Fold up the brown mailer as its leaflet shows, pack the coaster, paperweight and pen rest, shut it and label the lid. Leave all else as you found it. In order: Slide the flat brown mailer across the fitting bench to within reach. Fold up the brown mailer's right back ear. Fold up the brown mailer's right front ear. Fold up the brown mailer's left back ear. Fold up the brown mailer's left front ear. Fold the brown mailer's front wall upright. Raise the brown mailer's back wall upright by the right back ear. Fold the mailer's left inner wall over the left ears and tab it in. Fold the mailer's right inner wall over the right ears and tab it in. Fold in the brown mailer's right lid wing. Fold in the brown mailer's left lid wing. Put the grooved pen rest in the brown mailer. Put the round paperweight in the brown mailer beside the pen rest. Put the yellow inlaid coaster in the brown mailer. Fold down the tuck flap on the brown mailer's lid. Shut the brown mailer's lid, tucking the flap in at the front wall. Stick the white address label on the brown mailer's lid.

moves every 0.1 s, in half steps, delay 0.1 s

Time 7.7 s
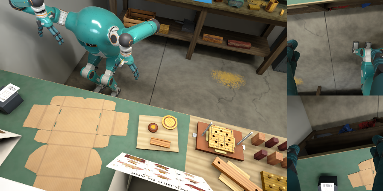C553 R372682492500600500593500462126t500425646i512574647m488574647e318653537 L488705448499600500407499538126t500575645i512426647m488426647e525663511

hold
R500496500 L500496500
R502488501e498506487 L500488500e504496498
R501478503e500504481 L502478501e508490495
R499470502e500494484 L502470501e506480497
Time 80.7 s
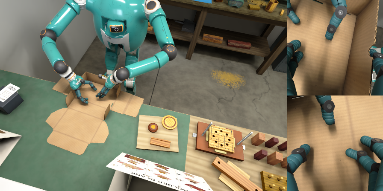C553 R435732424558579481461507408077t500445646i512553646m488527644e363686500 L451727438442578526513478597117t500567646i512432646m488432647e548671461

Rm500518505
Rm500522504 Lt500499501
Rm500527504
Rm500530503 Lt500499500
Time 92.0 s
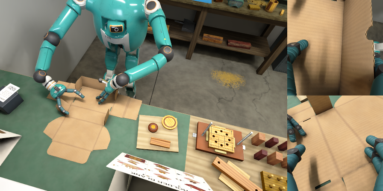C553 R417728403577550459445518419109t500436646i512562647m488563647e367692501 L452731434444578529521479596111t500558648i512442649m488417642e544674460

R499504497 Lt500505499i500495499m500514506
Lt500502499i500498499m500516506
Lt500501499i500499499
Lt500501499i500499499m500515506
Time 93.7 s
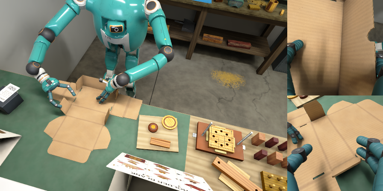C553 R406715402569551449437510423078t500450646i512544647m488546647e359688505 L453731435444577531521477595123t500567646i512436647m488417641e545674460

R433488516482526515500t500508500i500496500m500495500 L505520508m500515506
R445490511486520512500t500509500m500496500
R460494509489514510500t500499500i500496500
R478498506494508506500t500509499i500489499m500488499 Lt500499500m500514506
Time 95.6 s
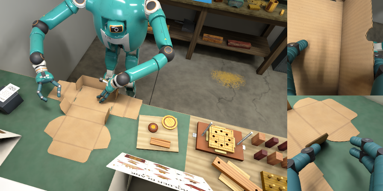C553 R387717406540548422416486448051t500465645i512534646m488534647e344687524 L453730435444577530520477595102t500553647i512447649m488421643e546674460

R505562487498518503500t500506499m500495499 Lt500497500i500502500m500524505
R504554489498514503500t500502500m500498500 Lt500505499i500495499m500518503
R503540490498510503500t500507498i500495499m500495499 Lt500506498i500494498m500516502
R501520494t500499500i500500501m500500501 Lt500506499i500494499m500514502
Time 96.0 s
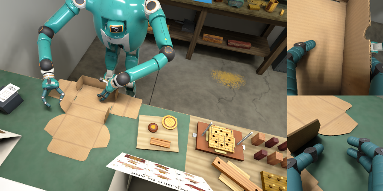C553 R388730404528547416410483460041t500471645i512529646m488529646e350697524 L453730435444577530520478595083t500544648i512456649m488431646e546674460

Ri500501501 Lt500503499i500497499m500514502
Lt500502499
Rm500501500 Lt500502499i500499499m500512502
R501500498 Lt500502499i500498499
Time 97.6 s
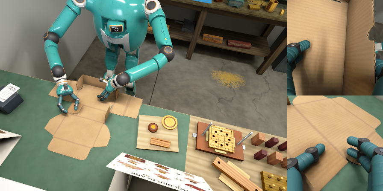C553 R413731397540546420419477446038t500474645i512529647m488529647e361698512 L453731435444577531520477595096t500554646i512448647m488433644e545674461

R487506502503504502500t500492502
R473488507504508500500t500491502
R457470514503512499500t500492501
R443458518501514498500
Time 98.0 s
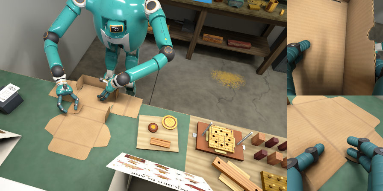C553 R411731398538547420418478448042t500470646i512529647m488529647e360699513 L453731435444577531520477595096t500554645i512448647m488434644e546674461

R435476520501514498500
R431494519501512498500t500502500
R441508517501510498500t500503500e473492530
R458510512501506498500
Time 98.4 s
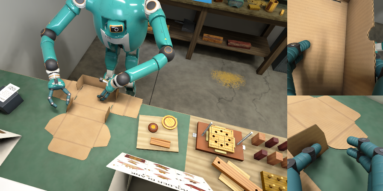C553 R397725402531547417413480456046t500466646i512529647m488529647e353698521 L453731435444577531520477595096t500554645i512448647m488433644e546674461

R478510506t500502500
R493504500500502500500
hold
R501502498
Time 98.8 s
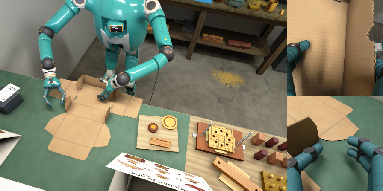C553 R391726404528547416411480459043t500469646i512529647m488529647e350697524 L453731435444577531520477595096t500554645i512448647m488433644e546674461

R499500497t500497500i500504500m500504500
R498490499t500489500i500512500m500512500
R496476500t500481500i500520500m500520500
R494464499t500475500i500525500m500525500
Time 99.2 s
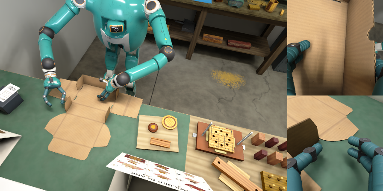C553 R391725404528547416411480459049t500466646i512533647m488532647e350696524 L453731435444577531520477595096t500554645i512448647m488433644e546674461

R496460500t500481499i500519499
R504460498501496498500
R515466495505492496500m500505499
R523482493511484493500
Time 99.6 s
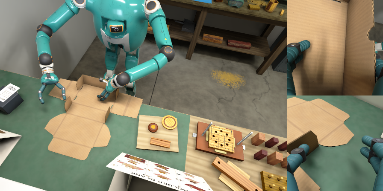C553 R390716404529547417411481458096t500442646i512556647m488556647e348692523 L453731435444577531520477595096t500554645i512448647m488433644e546674461

R526496492516476489500
R527502490517474487500
R529504489514476488500
R534508490514478488500
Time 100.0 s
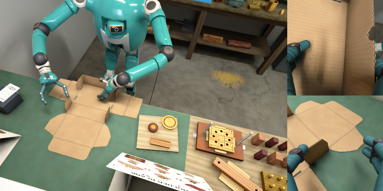C553 R396714403545552428418492443099t500441645i512557646m488558646e348686517 L453731435444577531520477595096t500554645i512448647m488433644e546674461

R531508490513480489500
R529510489513480489500
R529512489513478489500
R531514490511480490500
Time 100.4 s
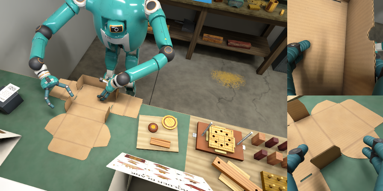C553 R403716401560555442428505431099t500441645i512558646m488558646e355687509 L453731435444577531520477595096t500554645i512448647m488433644e546674461

R531520490508484491500
R530528492505488491500
R527534493503490495500
R525536494500492496500
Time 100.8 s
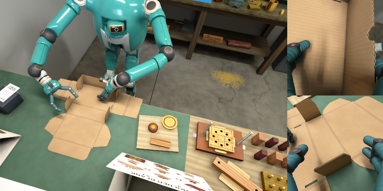C553 R411720400571553454439515423099t500441645i512558646m488558646e363688502 L453731435444577531520477595096t500554645i512448647m488433644e546674461

R522536494501494494500
R517532494501494494500
R513522494
R506512497500498500500
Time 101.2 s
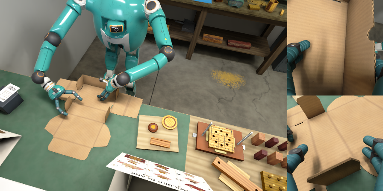C553 R416727399576550458444518419099t500441645i512558646m488558646e370690498 L453731435444577531520477595096t500554645i512448647m488433644e546674461

hold
hold
R500498504t500507500i500495500m500495500 L504528509
R500494512500498500500t500508500i500488500m500488500 L504530509
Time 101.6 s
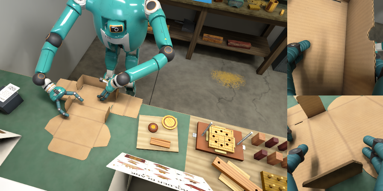C553 R417728399576550459445518419099t500441645i512558646m488558646e372690497 L453731435444577531520477595096t500554645i512448647m488433644e546674461

R502490517i500489500
R502488520501498498500t500502500i500494500m500494500 L504530509
R501484522500496496500t500498500i500499500
R502478520497496494500t500504500i500495500m500494500
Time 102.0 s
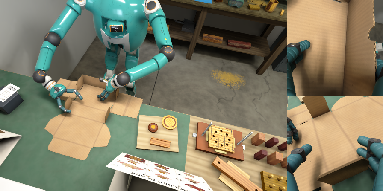C553 R417726403577550460446518418082t500448645i512547646m488548646e368692501 L453731435444577530520478595096t500554645i512448647m488434644e546674461

R503478523495498492500t500514500i500487500m500486500e474508524
R505478524494500490500t500525498i500480498m500478499e474510529
R504484521493500491500t500519499i500485499m500482499
R505488515494500494500t500493500i500509501m500505501
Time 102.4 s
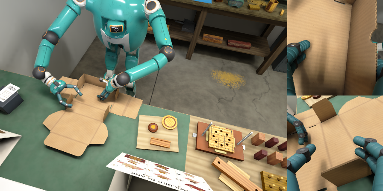C553 R418721408580544460448518417062t500460645i512537646m488541646e363693506 L453731435444577530521478595094t500554645i512448647m488439645e546674461

R503496506i500515501m500513501
R502500501m500515501
Rm500509500
hold
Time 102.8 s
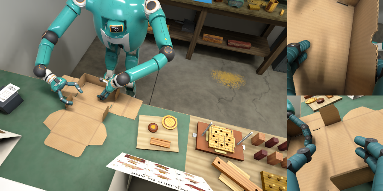C553 R419719410581541459449517416073t500455646i512543647m488547647e361695508 L453731436444577531521477595093t500555645i512448647m488441645e546674461

Rm500499500
Rm500496500
Rm500495500
R499502495
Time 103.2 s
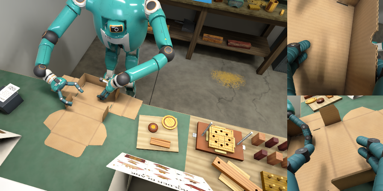C553 R419719410581541459449517416077t500453645i512545646m488550647e361695508 L453731436444577531521477595093t500555645i512448647m488441645e546674461

hold
hold
hold
R494500487t500494500i500506500m500505500 Lt500497501i500501500m500504502
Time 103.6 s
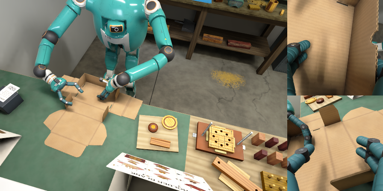C553 R418719410581541459449517416076t500453645i512545646m488547647e361695508 L453731436444577531521477595093t500555645i512448647m488441645e546674461

R489498475t500493500i500508500m500507500 Lt500488500i500508500m500510502
R488500465m500506500 Lt500478499i500516499m500518502
R488504461 Lt500471497i500521499m500525502
R494512464502500504500i500501500
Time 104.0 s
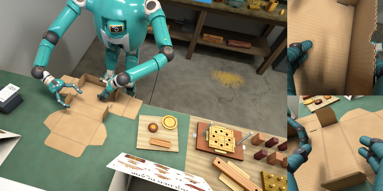C553 R417718406581541459449517416087t500447646i512552646m488552647e364693504 L453731435444577531521477595085t500550646i512455647m488441645e545674461

R495518469505500508500t500499500 Lt500472496i500513499m500528501
R496524472507500509500 Lt500478496
R497526470507500509500 L506526501t500482497i500506499m500515499
R498524476507502509500 Lt500490499i500501500m500507500
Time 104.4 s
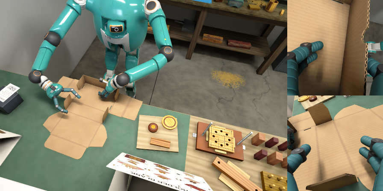C553 R415722399580545460448518416089t500446646i512553646m488553647e371688496 L453732436445577532521475595051t500535645i512472646m488463646e545675461

R498518483 Lt500495500i500497500m500500501
R499512490502500504500 L502518501506496497500t500499500i500495500m500496501
R500504496 L502518501504492498500t500500501i500494501m500495502
L499518502504488498500t500501500i500495501m500494502
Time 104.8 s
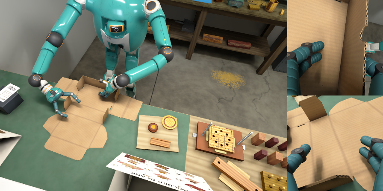C553 R415725395578550461447518417090t500446646i512553646m488553647e376684491 L453732436445576534520473594046t500533645i512472645m488468645e545675461

L497518501504486498500m500493502
L496518500504486498500t500499500i500497500e506500501
L497518501504486498500t500499500m500492502
L496518502505486499500
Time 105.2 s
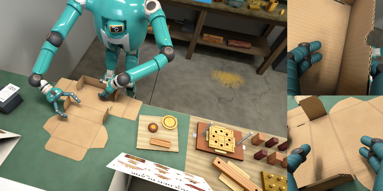C553 R415725395578550462447518417090t500446646i512553646m488553647e376684491 L452732436442576528512473596053t500538645i512467646m488469645e547674461

L499518502505490499500i500499500
L501518503
L501518503t500498500m500492502
L501518503504498498500
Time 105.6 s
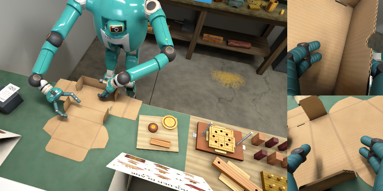C553 R415725395578550462447518417090t500446646i512553646m488553647e376684491 L451732435440576525506473596055t500539646i512466646m488468645e548674461

Li500499500
hold
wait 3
R500502500
hold
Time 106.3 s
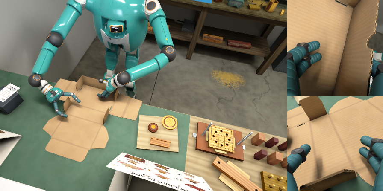C553 R415725395578550462447518417090t500446646i512553646m488553647e376684491 L451732435440576524505473596056t500539646i512465646m488468645e548674461

hold
hold
L500518507503500490500t500499500i500498501m500491502
L498520511501502482500t500507500i500490501m500485502
L498520511500498481500t500515500i500482501m500482502
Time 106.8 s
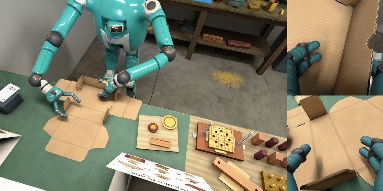C553 R415725395578550462447518417090t500446646i512553646m488553647e376685491 L451732436442578524505474596056t500539646i512465646m488467645e547673461

L496520511501490482500t500516500i500481500m500481502
L492520509503478483500t500514499i500487499m500479501
L489520507504470481500t500509499m500476501
L489522507503472483500t500506499m500474501
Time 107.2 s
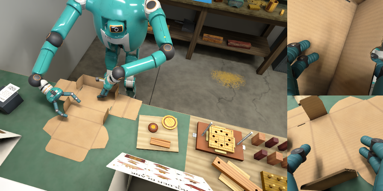C553 R415725396578550462447518417090t500446646i512553646m488553647e376685491 L450732437451585518495476597085t500556646i512446647m488462644e544669459

L491522507505478484500m500472500
L494524506506482485500t500500499m500469499
L495526504506482485500t500499500m500470498
R500504500500502500500 L497528505507484488500t500498500m500472497
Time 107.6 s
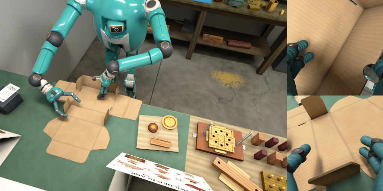C553 R415725396578550462447518417090t500446646i512553646m488553647e376685491 L447732437458590509475480595097t500562645i512444647m488451646e540664457

R498506503 L497530505509486489500m500477496e479500497
R497506505500504500500 L500530504508488491500t500498501m500483497
R499502502 L502530501508488491500t500498501m500488498
L501528503509488493500t500494501i500503500m500504502
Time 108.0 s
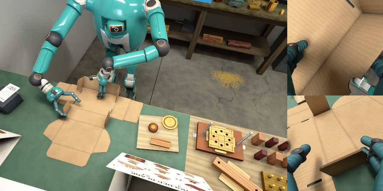C553 R415726397577550460446518418090t500446646i512553646m488554647e373687494 L445732438466594503464484592105t500560645i512444647m488431644e535660456

Rm500498500 L502526504509488496500t500486501i500509501m500517504
L501524505508488498500t500477500i500516501m500526505
R500502500m500497500 L502524508508488498500t500472498i500520500m500533504
Lt500480498m500531504
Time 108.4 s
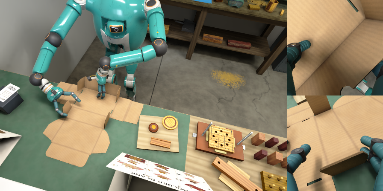C553 R415726397577550460445518418090t500446646i512553646m488554647e373687494 L444733437470596499457487589090t500548646i512451647m488430644e532659455

Rm500499500 Lt500492499i500507499m500526503
L501522510t500500499i500499500m500521502
Rm500501500 Lt500503500i500496500m500519502
Rt500504500i500495500m500496500 Lt500498499i500501499m500522501
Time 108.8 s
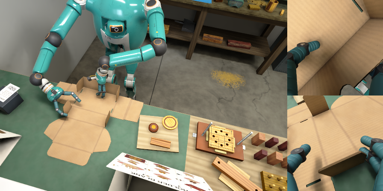C553 R415726397577550460445518418089t500446646i512553646m488552647e373687495 L444733437472596498454489588067t500535645i512465647m488438645e531659455

R503502495t500505500i500494500m500495500 Lt500498500i500501500m500519502
R506502490 Lt500499500i500501500m500517502
R511500490500498500500t500503500i500496500m500496500 Li500498500m500514502
R511496493 Lt500501500
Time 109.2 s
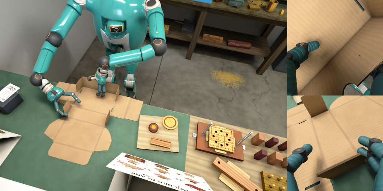C553 R415726396577550460445518418081t500450646i512548646m488548647e374687494 L444733437472596498454488588067t500538645i512464646m488443645e531659455

R510492503499498497500t500502500 Li500498500m500513502
R507486516499496495500t500501500i500497500m500498500 Lt500501500i500498500
R506484522497498494500t500507500i500492500m500493500
R507480523497498494500t500512500i500488500m500488500 Lm500511502
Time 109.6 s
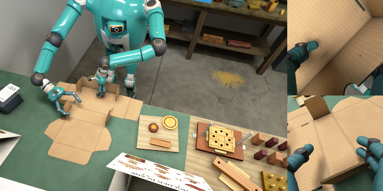C553 R418724397578548461447518417077t500452646i512546646m488547646e374687494 L444733437472596499454488588070t500540645i512462646m488444644e531659455

R506482525495500492500t500500499i500502500m500499500
R506482525495500492500t500496500m500502500 Lt500499500
R506488522496500495500m500504500 Li500499500
R504492516498502496500
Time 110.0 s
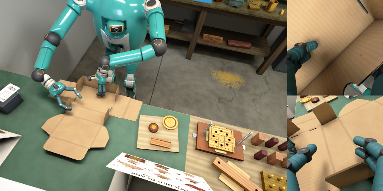C553 R419719402581543460449518416071t500456645i512542647m488547646e368692500 L444733438472596499454487588071t500542645i512461646m488447644e531659455

hold
Rm500496501
Rm500495501
Rm500494501
R501504503m500493501
